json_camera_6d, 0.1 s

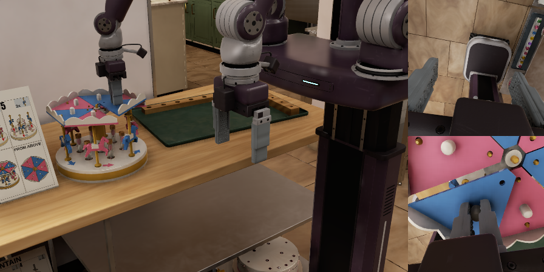R -256 -107 1393, 4 91 40, -43 -35 83, 13. L 65 16 861, 3 92 40, -58 -31 75, 94. Base. Camera 1466, -2 -92 -40
{"right": {"position": [-0.256, -0.107, 1.393], "rotation": [-0.900, 0.205, -0.385, -0.435, -0.350, 0.830], "gripper": 0.013}, "left": {"position": [0.065, 0.016, 0.861], "rotation": [-0.812, 0.251, -0.527, -0.584, -0.309, 0.751], "gripper": 0.094}, "base": [0.000, 0.000, 0.000]}

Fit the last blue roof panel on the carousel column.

{"right": {"position": [-0.257, -0.105, 1.394], "rotation": [-0.899, 0.204, -0.388, -0.437, -0.351, 0.828], "gripper": 0.007}, "left": {"position": [0.066, 0.016, 0.862], "rotation": [-0.812, 0.250, -0.528, -0.584, -0.309, 0.751], "gripper": 0.094}, "base": [0.000, 0.000, 0.000]}
